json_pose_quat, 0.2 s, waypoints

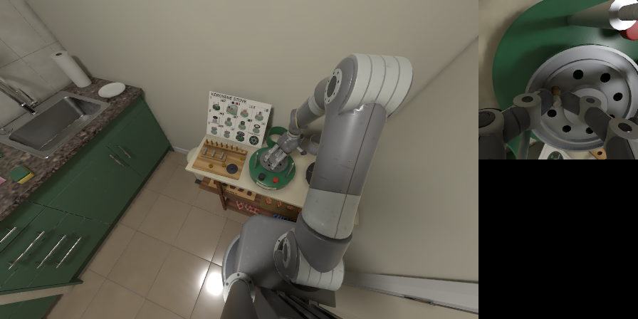R 552 49 958, -5 4 -100, -70 71 6, 6, tips 0 -18 175, 30 95 176, 0 11 178, -30 95 176. Base. Camera 9 173 1710, 52 12 -84, 23 -97 0
{"arm": {"position": [0.552, 0.049, 0.958], "rotation": [0.013, 0.377, -0.926, -0.029], "gripper": 0.006, "thumb": [0.000, -0.018, 0.175], "index": [0.030, 0.095, 0.176], "middle": [0.000, 0.011, 0.178], "ring": [-0.030, 0.095, 0.176]}, "base": [0.000, 0.000, 0.000]}

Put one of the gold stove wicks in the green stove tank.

{"arm": {"position": [0.551, 0.048, 0.956], "rotation": [0.012, 0.377, -0.926, -0.028], "gripper": 0.000, "thumb": [0.000, -0.009, 0.172], "middle": [0.000, -0.002, 0.171]}}
